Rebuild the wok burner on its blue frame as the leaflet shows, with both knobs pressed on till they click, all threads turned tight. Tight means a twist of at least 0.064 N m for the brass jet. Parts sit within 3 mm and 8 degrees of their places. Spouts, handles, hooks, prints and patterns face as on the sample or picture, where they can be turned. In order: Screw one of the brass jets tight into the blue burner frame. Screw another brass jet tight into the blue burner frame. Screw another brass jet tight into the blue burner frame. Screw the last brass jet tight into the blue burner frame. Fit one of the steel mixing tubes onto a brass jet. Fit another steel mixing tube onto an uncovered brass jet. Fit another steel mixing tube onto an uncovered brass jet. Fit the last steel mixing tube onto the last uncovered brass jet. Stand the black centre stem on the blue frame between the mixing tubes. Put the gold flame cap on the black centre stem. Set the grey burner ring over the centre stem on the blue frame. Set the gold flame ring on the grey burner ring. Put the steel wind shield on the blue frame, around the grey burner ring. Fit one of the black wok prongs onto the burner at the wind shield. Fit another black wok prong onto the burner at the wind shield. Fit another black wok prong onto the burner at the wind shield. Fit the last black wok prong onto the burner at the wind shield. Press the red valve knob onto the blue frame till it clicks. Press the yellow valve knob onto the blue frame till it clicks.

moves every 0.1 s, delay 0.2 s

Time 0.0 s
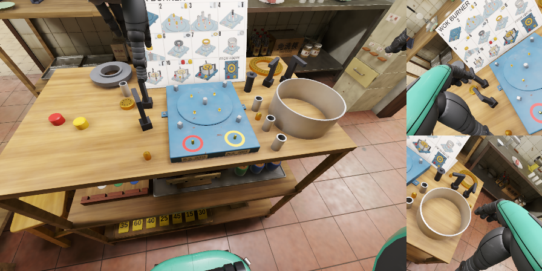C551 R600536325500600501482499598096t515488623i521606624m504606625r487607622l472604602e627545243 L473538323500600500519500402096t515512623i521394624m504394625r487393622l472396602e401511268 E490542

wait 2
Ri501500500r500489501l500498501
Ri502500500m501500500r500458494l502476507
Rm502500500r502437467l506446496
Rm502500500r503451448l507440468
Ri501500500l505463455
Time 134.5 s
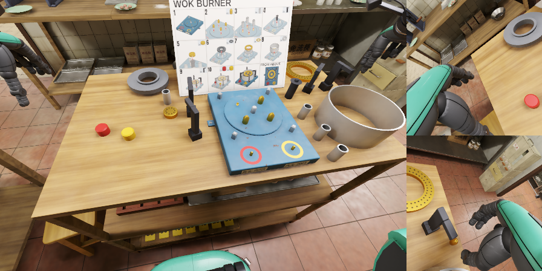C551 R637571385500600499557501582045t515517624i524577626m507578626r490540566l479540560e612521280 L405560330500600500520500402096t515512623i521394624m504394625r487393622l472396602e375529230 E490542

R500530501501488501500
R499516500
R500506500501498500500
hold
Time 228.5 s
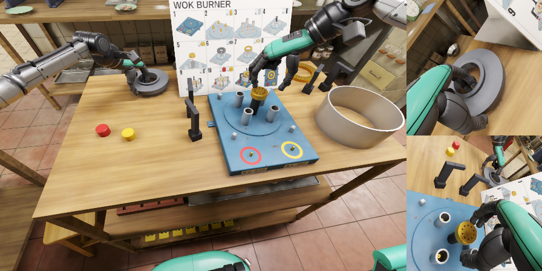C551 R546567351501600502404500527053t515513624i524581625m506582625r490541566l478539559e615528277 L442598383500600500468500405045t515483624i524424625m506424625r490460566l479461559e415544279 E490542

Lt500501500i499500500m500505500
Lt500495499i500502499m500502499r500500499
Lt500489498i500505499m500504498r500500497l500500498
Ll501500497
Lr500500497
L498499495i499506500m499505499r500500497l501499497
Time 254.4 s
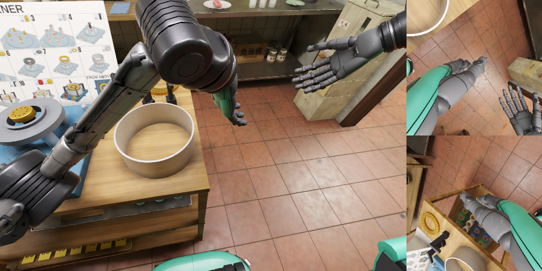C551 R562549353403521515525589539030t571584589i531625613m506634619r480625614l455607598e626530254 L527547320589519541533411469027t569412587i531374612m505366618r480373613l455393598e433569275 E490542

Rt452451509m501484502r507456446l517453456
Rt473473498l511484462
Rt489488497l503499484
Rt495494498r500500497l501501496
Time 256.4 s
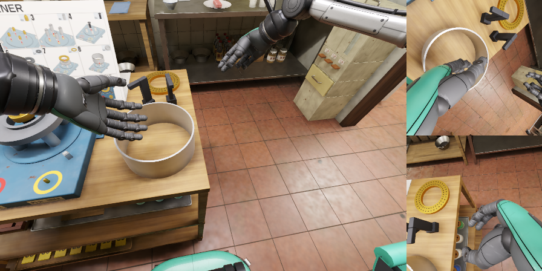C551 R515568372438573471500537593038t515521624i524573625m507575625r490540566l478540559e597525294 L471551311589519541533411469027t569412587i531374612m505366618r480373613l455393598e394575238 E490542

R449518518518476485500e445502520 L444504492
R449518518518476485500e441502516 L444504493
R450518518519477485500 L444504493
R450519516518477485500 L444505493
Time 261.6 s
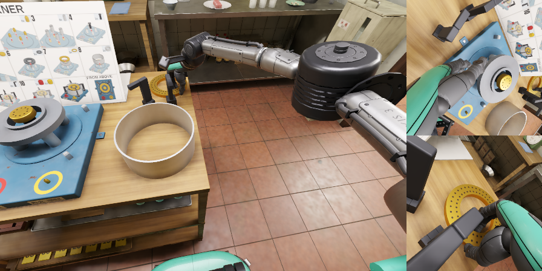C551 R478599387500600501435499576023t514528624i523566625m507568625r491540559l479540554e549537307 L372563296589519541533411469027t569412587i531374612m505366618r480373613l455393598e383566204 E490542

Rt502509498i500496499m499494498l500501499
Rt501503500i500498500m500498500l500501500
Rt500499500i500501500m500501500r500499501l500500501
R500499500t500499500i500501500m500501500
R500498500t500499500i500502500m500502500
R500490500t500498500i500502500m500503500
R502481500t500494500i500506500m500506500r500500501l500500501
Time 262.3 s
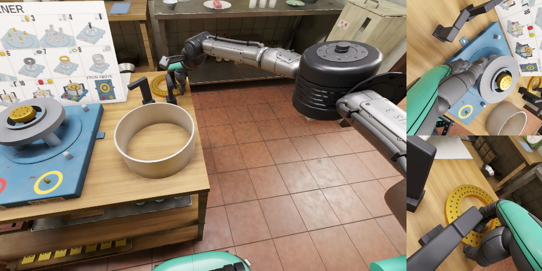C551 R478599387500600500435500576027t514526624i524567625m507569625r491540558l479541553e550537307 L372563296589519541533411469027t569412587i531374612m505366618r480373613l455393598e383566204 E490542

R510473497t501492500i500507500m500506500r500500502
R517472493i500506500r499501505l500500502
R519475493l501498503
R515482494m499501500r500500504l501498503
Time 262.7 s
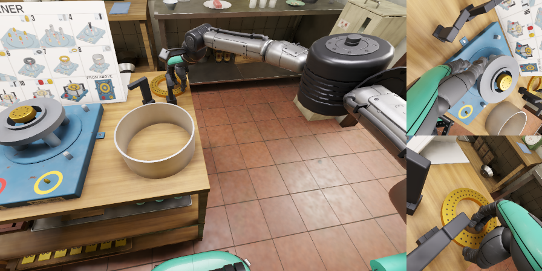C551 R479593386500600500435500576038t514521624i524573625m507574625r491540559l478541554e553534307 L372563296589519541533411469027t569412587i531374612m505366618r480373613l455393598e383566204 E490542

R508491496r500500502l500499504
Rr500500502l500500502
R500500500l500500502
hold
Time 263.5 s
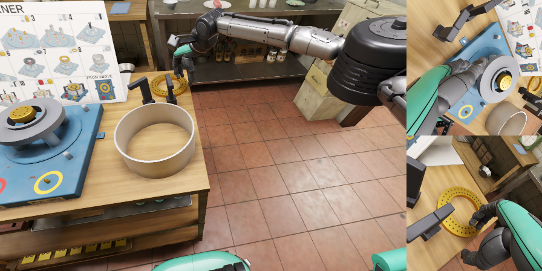C551 R485585384500600500435500576044t515517624i524576625m506577625r490540566l479539559e562529307 L372563296589519541533411469027t569412587i531374612m505366618r480373613l455393598e383566204 E490542

Rt546557470i508554476m500564484r493551554l491524542
Rt527555464i507541474m499561471r488602523l476567534
Rt507538472m499538473r490591493l473579503
Rt499516488i502510488m499515484r495550476
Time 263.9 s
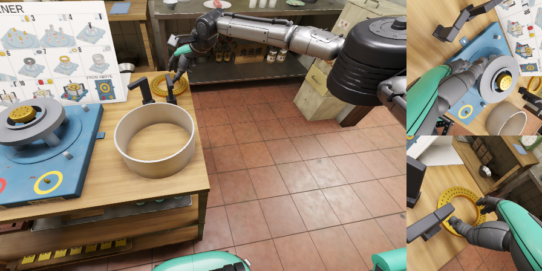C551 R485586384500600500435500576054t568562606i531630610m506631620r485570618l475551595e562529307 L372563296589519541533411469027t569412587i531374612m505366618r480373613l455393598e383566204 E490542

Rt497505498i501505494r498516485l495520485
Rt499501500r499507492l498508492
Rm500501499
hold
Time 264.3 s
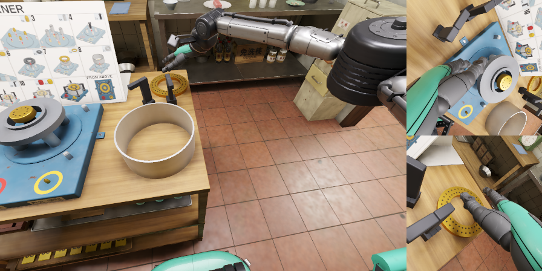C551 R485586384500600500435500576049t569587587i534646593m505657598r477646596l452620586e562529307 L372563296589519541533411469027t569412587i531374612m505366618r480373613l455393598e383566204 E490542

R500499502498503503500i499495506m500492509r501494507l502494507 L501493500i499510505m500510506r501510505l502508505
R500497506494509507500i498490512m500487514r502488513l502491510 L501482501t499499500i500502501m500505503r500503502l500502502
R499494511490516512500i498490510m500487513r502487513l502491510e492501501 L507472508500499501500t498498499i499506503m500509505r501507504l501505503
R498492515486522516500i499489509m500484513r502484513l503488510 L517468519499498501500t496497499i499510504m500512505r502511505l502506503
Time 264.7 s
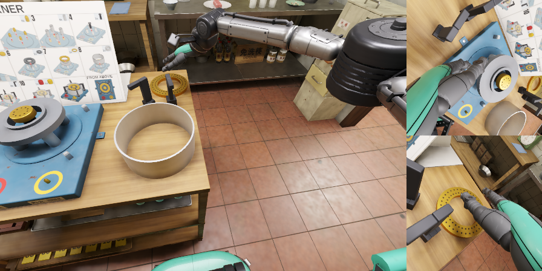C551 R485585385497600498437500578045t569587587i534643597m505652603r477644598l452620587e562529307 L372561296589519541533411469022t568412587i531380615m505371622r480379616l456397600e383566204 E490542

R498491517484525519500i499488509m500479514r502480513l503488508 L526474530498497502500i499510504r501511505l502506502
R498492517483527520500i498482511m500490506r501490506l504487507 L532486538498497503500t496498499i499508503m500509503r501508503l501504501
R498492517483527520500i498489507m500491505r501491504l502493503 L536495542498496503500t503503501i500496498m500494498r499495498l499499499
R498491516483527520500i500499501m500499500r500499501l500499500 L538498543498496503500m500492497l499498499
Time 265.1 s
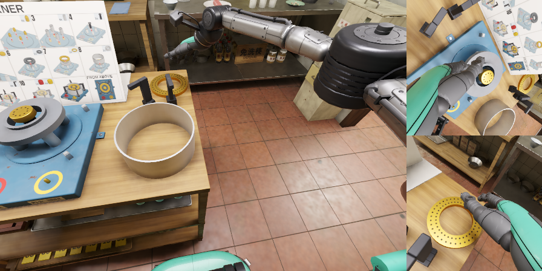C551 R484582390472594483463505593026t569587587i532628611m505630621r480622616l455605599e557531307 L379550305588522543536411471008t565409586i530389619m505383627r481389621l458403603e380559208 E490542

R498492516483527521500t499501500i500498501m500497502r500497502l500498501 L537499542498495503500
R498493515483528521500i499496502m500497501r500498501l500499501 L536499541498495503500r500499499e500494532
R497493515483527520500 L536499542497495503500t501500500i500499500e507510544
R497493515483527520500 L538499544497495503500
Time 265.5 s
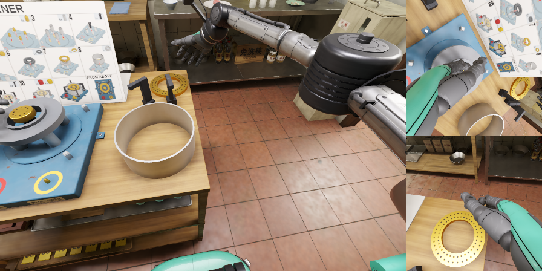C551 R481578396439576479496523597019t569588587i531619616m505626623r480618618l457600602e553534307 L394550322584527547541412476017t568412586i530384617m505377624r481383619l457401602e376549214 E490542

R496495514483527520500 L538499544498495503500
R496496513483527520500 L538498542498495503500
R497500510485523518500 L538498541498495503500
R499505504489518514500 L537498541498495504500
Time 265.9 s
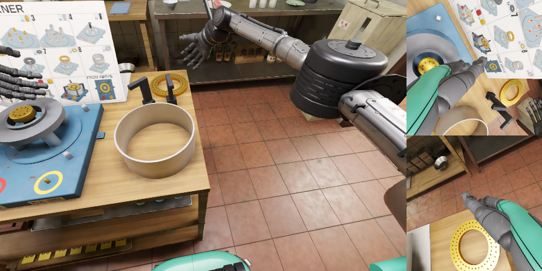C551 R479575402415551491521548585016t568588587i530616617m505623624r481616618l457599602e550536307 L408550340580532551546413482017t569412586i530384617m505376624r481384618l457401602e380553233 E490542

R500507500493512508500t501499500 L537499542498495504500
L537499542497495503500
R500500500499501501500 L538499542497495503500
L537499542498495503500
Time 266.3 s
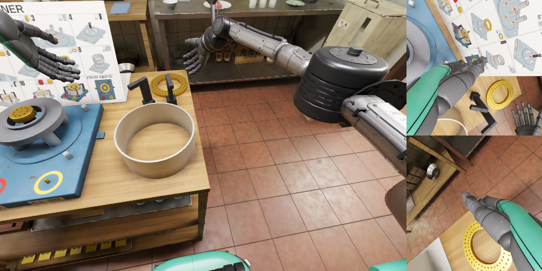C551 R478576405407536506529564571016t569588587i530616617m505623624r481616618l457599602e552538307 L422550358575538555551415489017t569412586i530384617m505376624r481384618l457401602e389553253 E490542

L536499541498496503500
L536500541498495503500
L536503541497495503500
L536510541497495503500
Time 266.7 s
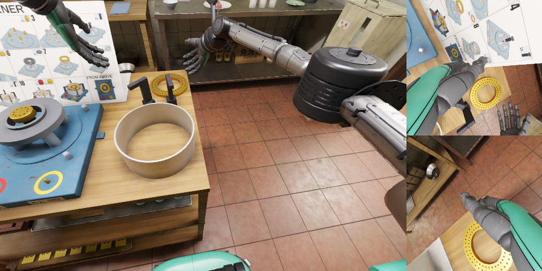C551 R478576405407535505528564571017t569587587i530616617m505623624r481616618l457599602e552539307 L437550375570543557555417495017t569412586i530384617m505376624r481384618l457401602e403548270 E490542

L531522535498496502500
L524537527
L513548517
L505553508500499500500
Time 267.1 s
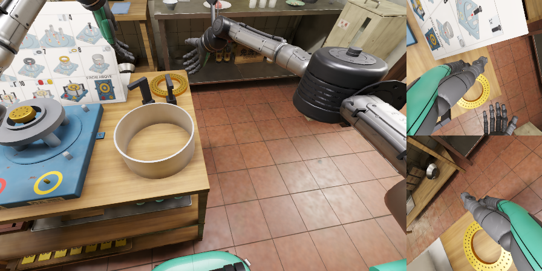C551 R478576405407535505528564571017t569587587i530616617m505623624r481616618l457599602e552539307 L450555391565548559559419501017t569412586i530384617m505376624r481384618l457401602e421540282 E490542

L500549502e499520496
L499538500
L499523499
L500511499
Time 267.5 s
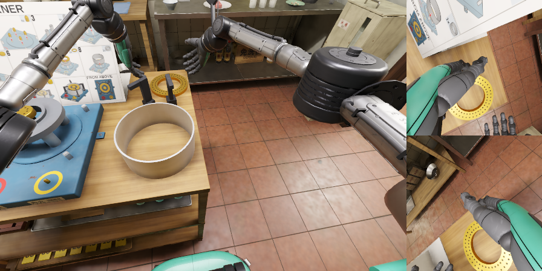C551 R478576405407535505528564571017t569587587i530616617m505623624r481616618l457599602e552539307 L452575394564548560559419501017t569412586i530384617m505376624r481384618l457401602e426546283 E490542

L500503499
hold
hold
hold
hold
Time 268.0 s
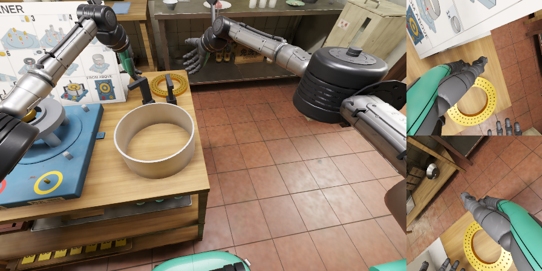C551 R478576405407535505528564571017t569587587i530616617m505623624r481616618l457599602e552539307 L452579394564548560559419501017t569412586i530384617m505376624r481384618l457401602e426548282 E490542

R501509498e504500500 L503506494
R502518496e506504500 L506513490
R502522496e503509499 L505520491
R499518498 L504518497
R495512497 L506512501
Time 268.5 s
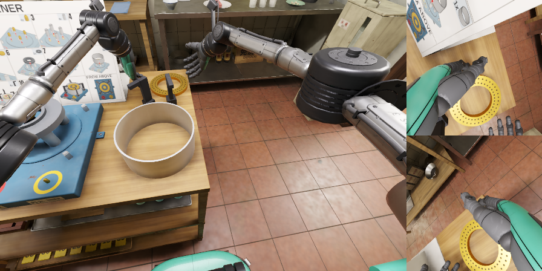C551 R478580404407535505529564571017t569587587i530616617m505623624r481616618l457599602e553539307 L454583391564548560559419502017t569412586i530384617m505376624r481384618l457401602e424551280 E490542

R491505495 L510504504
R489501494 L512501505
R489501495 L512501506
R486501494 L514502507
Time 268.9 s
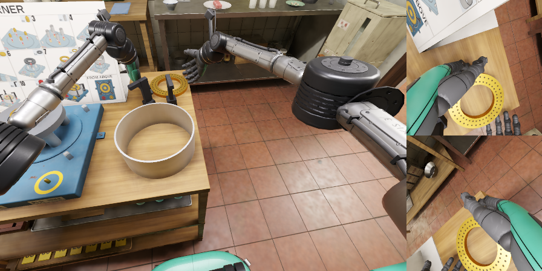C551 R476585403407535506529564571017t569587587i530616617m505623624r482617618l457600602e552542307 L456587392564548560559419502017t569412586i530384617m506376624r481383618l457401602e425553281 E490542

R485501494498500502500l501497501 L515502507501501497500
R490499497495500509500r498495503l501495502 L509500504504501490500r500505503
R496496500492499516500r498492504l501492504 L502498502508501483500m498508504r500508505
R500495502490499521500r498490505l501490505 L497497500511501478500m497511506r500512506
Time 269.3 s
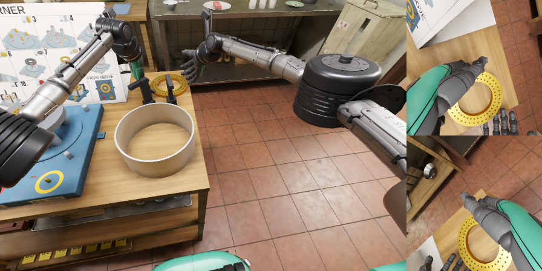C551 R474584402407537507530563571017t569587587i530616617m505623624r482623615l457605599e552541307 L458586394563550560561421503021t569412586i530384617m507369620r481376614l457401602e429551283 E490542

R500492502491499521500r498488506l501489505 L497494499511501478500m497513507r500514507
R496483500493499516500r498487506l502488506 L502485499509501483500m497514507r501515507
R492470497496498510500r498486507l502487506 L507471501506500490500m497515507r501516507
R489453495r498485507l502486506 L511452501m498517508r501517507e496487504
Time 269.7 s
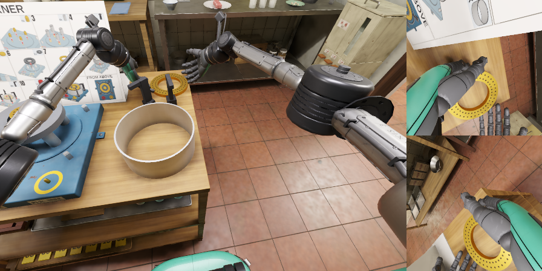C551 R478581404402518504516575564017t569587587i530616617m505623624r481623615l456604599e552545306 L454584392571530564543410495021t569412586i530384617m506369621r480377615l457401602e421558277 E490542

R489443493498498505500r498484507l502486505 L512440500m498518508r501518508
R487437493498497505500r499484506 L512435500503500494500m498519508r501519508
R486437493r499484506l502487505e496471503 L511436501503499494500m498520508r501519508
R484438493498497505500 L511436501m497520508r501520507
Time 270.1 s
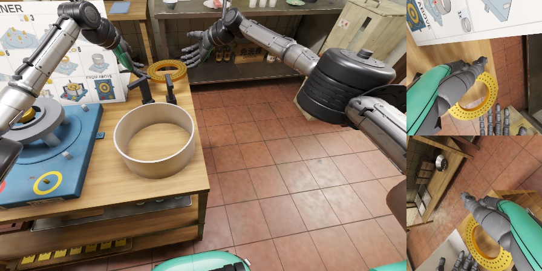C551 R479567404401516503514576564017t569587587i530616617m505623624r481620617l457601601e555539307 L454570391570528565542409494020t569412586i530384617m506370621r480378616l457401602e418554277 E490542

R482439491497497506500r498485505 L510436499504500494500m497520508
R473444483497497506500r498485505l502488504 L502441491504500494500m497520507r502520507
R462452473497497506500 L492450481
R451469463498497506500r498485505 L480468472504500494500m497519507e471505485
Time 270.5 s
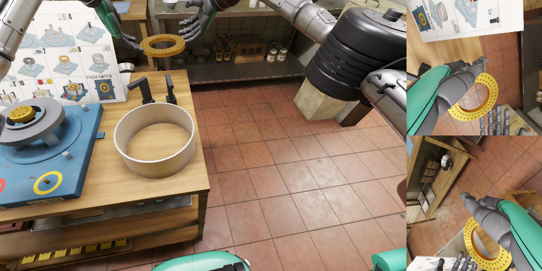C551 R479541404401516501513575564017t569587587i530616617m505623624r481618618l457599602e553527307 L453544390569528567542409495018t569412586i530384617m506374623r480382618l457401602e419543280 E490542

R444486456497497506500r498485505 L473485466504499494500r502518506
R441499453497497506500e507496500 L470499463r502518506
R441503452497497506500r497485505 L470504463m497519506
R442506452497497507500 L470506463504500494500
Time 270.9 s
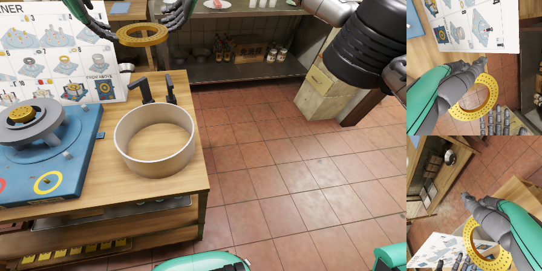C551 R465532392401517499513575565017t569587587i530616617m505623624r482617618l457599602e557521307 L440535378567529569543410496018t569412586i530384617m506375624r481383618l457401602e408542275 E490542

R442506451496497507500l502488505 L470506463
R442506451 L470506463504500494500m496518506
R442506451497497506500e480493499 L470506463r502518506
R442506450r497484505 L470507463503500494500e474510455
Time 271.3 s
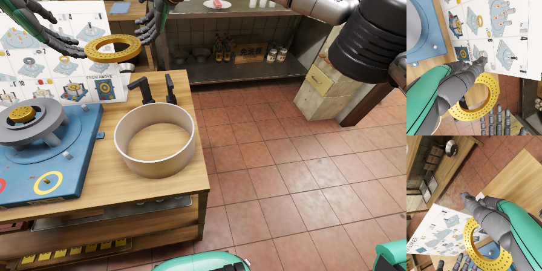C551 R448536377401517497511575565017t569587587i530616617m505623624r481617618l457599602e557519306 L423538361565529570543410497017t569412586i530384617m507376624r481384618l457401602e394550261 E490542

R443506450496497506500 L470507464
R443506450 L470507464504500493500r502517506
R444506451496498507500l503487504 L470507464m495518507
R443506450497498507500r498484506 L469507464504500494500
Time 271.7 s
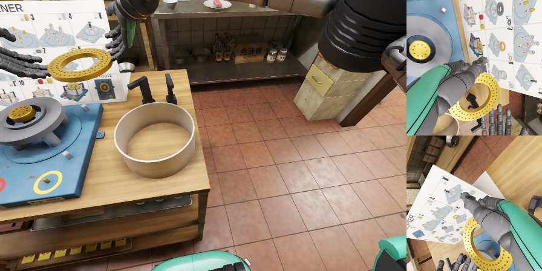C551 R430540361402518494510575565017t569587587i530616617m505623624r481617618l456599602e550514305 L407542345564529571543410498017t569412586i530384617m506376624r481384618l457401602e383552242 E490542

R444506450496498507500l504487504 L469507464504500494500m495519507
R445506451496498507500e463507492 L470506465504500494500
R447505453496498507500l503487505e463517493 L473506468504500494500
R454503459l503486505e468521494 L479505474m495521507
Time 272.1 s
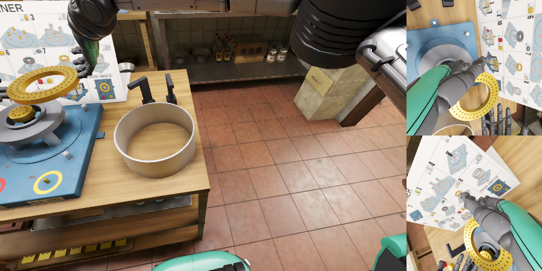C551 R413544346402518492508575566017t569587587i530616617m505623624r481617618l457599602e538512303 L390546328563528572543410498018t569412586i530384617m506375624r481383618l457401602e376549220 E490542

R463501467e474520495 L487504482
R475499477496499507500 L497501493504500494500
R483497485r497483505 Lm496522507
Rl503485505
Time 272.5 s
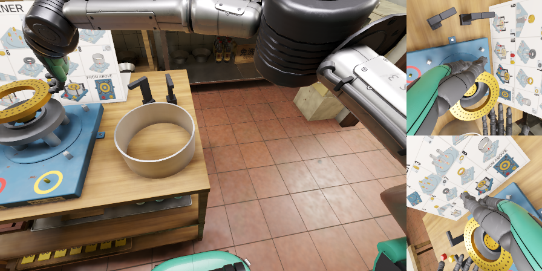C551 R401547335402518491508575566017t569587587i530616617m505623624r481617618l457600602e528517300 L379548317562529573543410499018t569412586i530384617m506375623r480383618l457401602e377552209 E490542

hold
L511498504
L510498504504501493500
R488500487496499508500l504485505 L511502503m495522507
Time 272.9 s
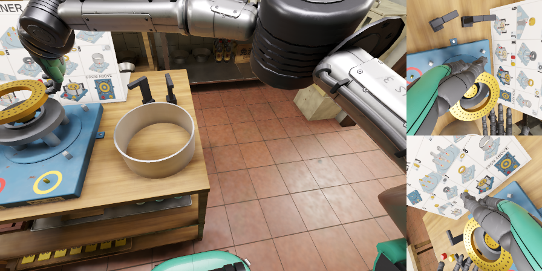C551 R400547335402518491508574566017t569587587i530616617m505623624r481616619l457599602e527518300 L379548317562529573543410499018t569412586i530384617m506376624r480384619l457401602e377553208 E490542

R489508485e498518502 L512508502504501495500r503517506
R490514484496499509500e500524503 L513515501
R489516486e498528502 L512517502
R488510487e497524500 L511514504
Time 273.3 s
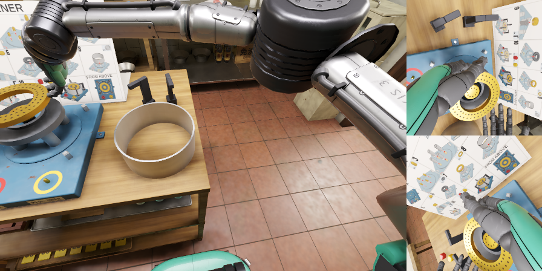C551 R401550334402518491507574566017t569587587i530616617m505623624r481616619l457599602e527520301 L379551316561530573544410500018t569412586i530384617m506376624r480384619l457401602e378555208 E490542

R488504488
R488497488l503484505 Lr504517506
hold
Rr497485505
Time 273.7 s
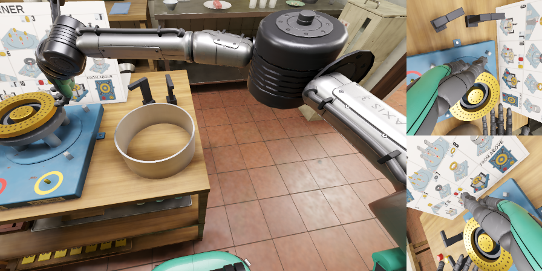C551 R401556334402517491506574566017t569587587i530616617m505623624r481616619l457599602e528527302 L379557316561530573544410500018t569412586i530384617m506376624r480384619l457401602e380559207 E490542

R487496488 L511499504m495523507
R487498488 L511502505
R487501488l504485506e495515498 L511505505r503516505
R488503488e495519499 L511506506
R488504488e495519498 L511506505
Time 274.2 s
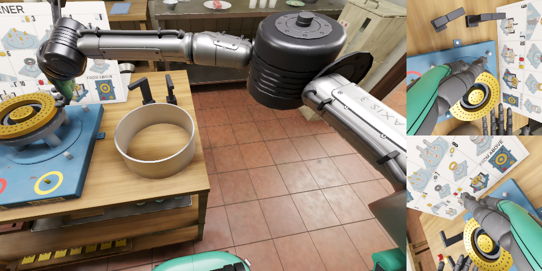C551 R401556334402517491506574567017t569587587i530616617m505623624r481616619l457599602e528527302 L379558316561530573544410500017t569412586i530384617m506376624r481384619l457401602e380559207 E490542

R488501488l504484505 L511503505
hold
Rr497486505 L511500505r503514505
hold
